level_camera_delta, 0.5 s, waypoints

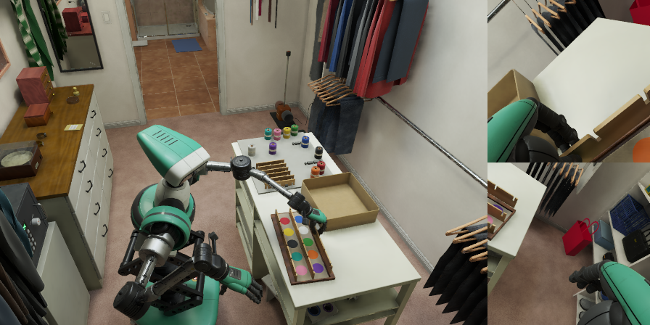R -10 1009 644, 0 100 0, 100 0 -2, 96, tips 15 -12 123, 21 106 124, 4 106 125, -13 107 122, -28 104 102. L 339 1215 1086, 3 100 0, -100 3 -9, 0, tips 15 -38 125, 24 -54 125, 8 -53 125, -11 -43 56, -22 -42 51. Base. Camera 1293, 0 60 80, 100 0 0

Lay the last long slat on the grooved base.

R500500500 L501508500500502501499t500484495i499505498m498511494r500500500l501501500 B500500500
